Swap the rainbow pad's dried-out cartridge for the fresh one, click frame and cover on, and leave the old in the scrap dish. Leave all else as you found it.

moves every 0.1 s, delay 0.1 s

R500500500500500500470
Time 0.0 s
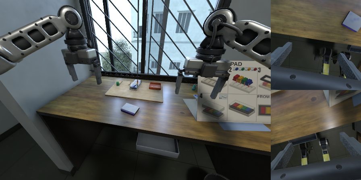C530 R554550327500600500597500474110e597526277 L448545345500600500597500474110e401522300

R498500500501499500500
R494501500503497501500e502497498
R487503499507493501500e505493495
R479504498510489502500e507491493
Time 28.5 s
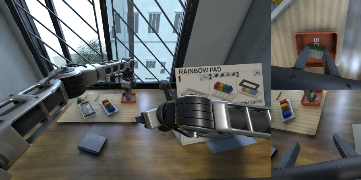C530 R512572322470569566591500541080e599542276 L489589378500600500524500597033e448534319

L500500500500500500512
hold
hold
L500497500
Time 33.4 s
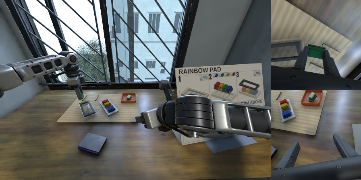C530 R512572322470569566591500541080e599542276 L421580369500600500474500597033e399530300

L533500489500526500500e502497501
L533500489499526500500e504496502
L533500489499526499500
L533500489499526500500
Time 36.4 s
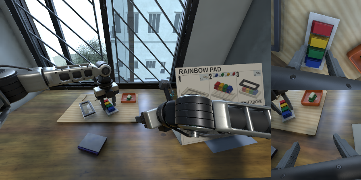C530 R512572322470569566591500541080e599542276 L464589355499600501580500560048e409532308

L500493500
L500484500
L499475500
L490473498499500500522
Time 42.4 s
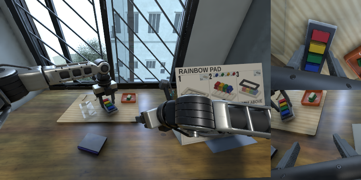C530 R512572322470569566591500541080e599542276 L462587358500600500580500560052e409531308

L500501500
L500502500
L500503500
L500503500
hold
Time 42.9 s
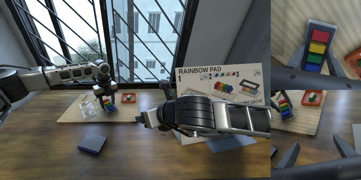C530 R512572322470569566591500541080e599542276 L462588358500600500580500560052e409532308

L500500500500500500517
hold
hold
hold
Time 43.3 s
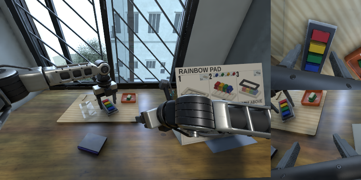C530 R512572322470569566591500541080e599542276 L462588358500600500580500560069e409532308

hold
L500495500
L498488500500500500512
L492480498
L482477495
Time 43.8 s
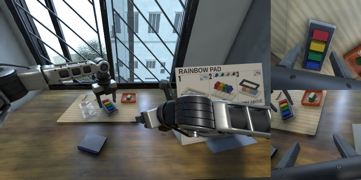C530 R512572322470569566591500541080e599542276 L461585358500600500580500560081e409531308

L467485490e475494482
L455495487e467499475
L454501487e469503474
L462502489
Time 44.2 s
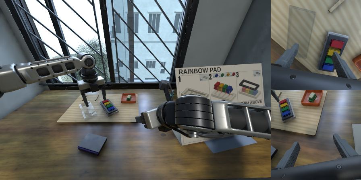C530 R512572322470569566591500541080e599542276 L448580354500600500580500560081e399530301

L475504492
L486505496
L494504499500500500500
hold
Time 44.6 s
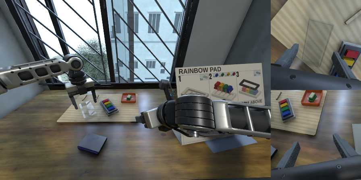C530 R512572322470569566591500541080e599542276 L436581350500600500580500560081e392531293

L500501500
hold
hold
hold
L500502500
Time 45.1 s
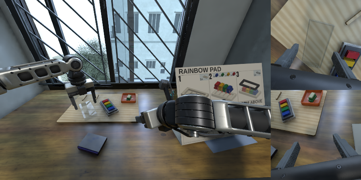C530 R512572322470569566591500541080e599542276 L435582350500600500580500560081e391531293

L500506500
L500511499
L499515499
L499515500
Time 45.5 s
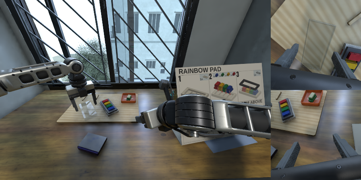C530 R512572322470569566591500541080e599542276 L435585350500600500580500560081e391532293

L500513500
L500509500
L500506500
hold
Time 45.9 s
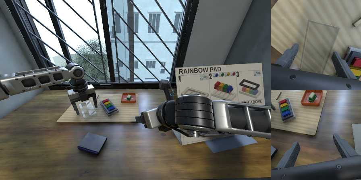C530 R512572322470569566591500541080e599542276 L435590350500600500580500560081e391534293

hold
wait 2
L500500500500500500460
L500500500500500500460
L500500500500500500460
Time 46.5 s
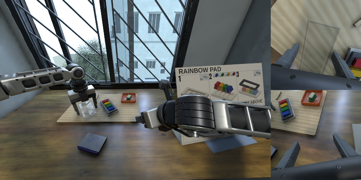C530 R512572322470569566591500541080e599542276 L435591350500600500580500560079e391534293

L500500500500500500490
L500499500500500500490
L500496500500500500490
L500490500
L501482500
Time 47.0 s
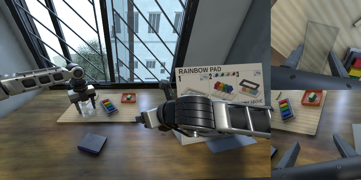C530 R512572322470569566591500541080e599542276 L435590350500600500580500560060e391534293

L504476501
L518479505
L533486510e521489520
L541494512
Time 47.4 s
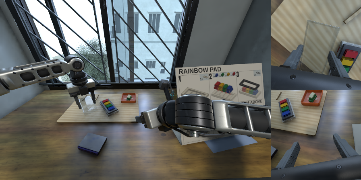C530 R512572322470569566591500541080e599542276 L439581351500600500580500560060e393531295

L541498513
L536501511
L530502508
L519504505
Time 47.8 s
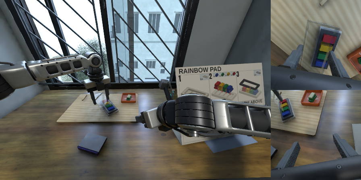C530 R512572322470569566591500541080e599542276 L456579356500600500580500560060e405528305

L509505503
L503504502
hold
hold
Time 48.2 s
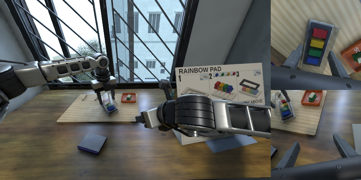C530 R512572322470569566591500541080e599542276 L461581358500600500580500560060e409529308

hold
L500504499
L500508499
L500512500
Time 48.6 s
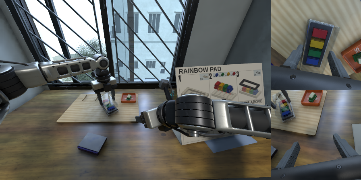C530 R512572322470569566591500541080e599542276 L462583358500600500580500560060e409529308

L500514500
L500512500
L500508500
hold
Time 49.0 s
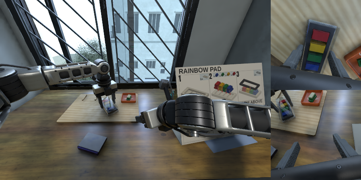C530 R512572322470569566591500541080e599542276 L462588358500600500580500560060e409531308

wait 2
L500501500
L500499500
L500497500
L500495500
hold
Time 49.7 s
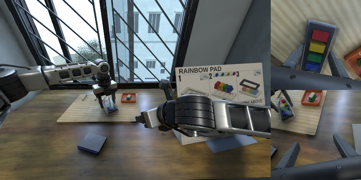C530 R512572322470569566591500541080e599542276 L462587358500600500580500560060e409531308

hold
hold
L500495501
L499492501500501500500
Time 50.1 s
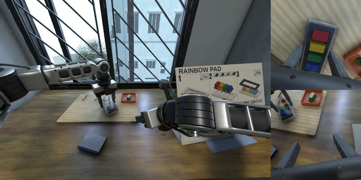C530 R512572322470569566591500541080e599542276 L462586358500600500580500560060e409531308

L498492503500505500500
L496494506500509500500
L494496509500514500500
L492499512500519500500e502498501
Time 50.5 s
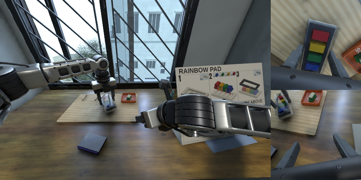C530 R512572322470569566591500541080e599542276 L460583360500600500586500552060e410530308

L491500514500522500500e504497502
L490500516500523500500
L490500516501524500500
L490499515501524500500
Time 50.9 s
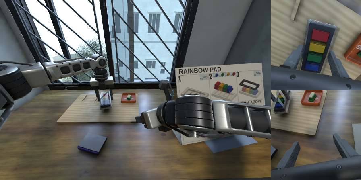C530 R512572322470569566591500541080e599542276 L456583366500600500598500520060e411530309

L491500513500522501500
L493502511500518501500
L496506508500512500500
L497509505500506500500
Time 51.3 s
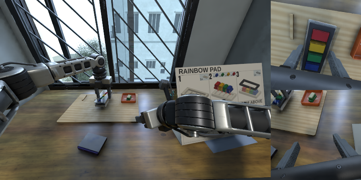C530 R512572322470569566591500541080e599542276 L452584372500600500599500490060e414531311

L499509502
L500507500
hold
hold
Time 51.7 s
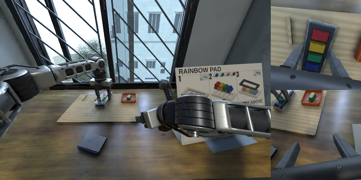C530 R512572322470569566591500541080e599542276 L452588372500600500599500487060e414533311

L500500500500500500500
hold
L500500500500500500521
hold
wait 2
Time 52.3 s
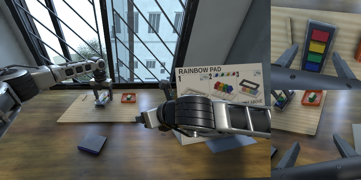C530 R512572322470569566591500541080e599542276 L452588373500600500599500487081e414533311

hold
L500496500
L500489500
L499478500
L497469498e498484497
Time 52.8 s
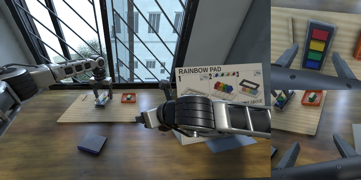C530 R512572322470569566591500541080e599542276 L452586372500600501599500487081e414532311

L488466490
L476467482
L467474476
L464480473
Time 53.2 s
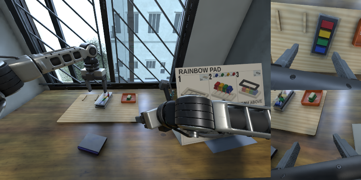C530 R512572322470569566591500541080e599542276 L445570367500600501599500487081e409526307

L467485475
L473488479
L481492486
L488496492
